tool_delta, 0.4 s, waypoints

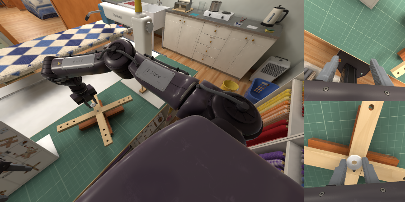R -363 519 349, 0 100 -1, 65 0 76, 31. L -413 393 -22, 0 100 0, 27 0 96, 62. Base. Head -44 54. Camera 657, 0 81 59, 100 0 0

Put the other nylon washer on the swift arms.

R493499503500500500469 L500499500500500500500 B500500500
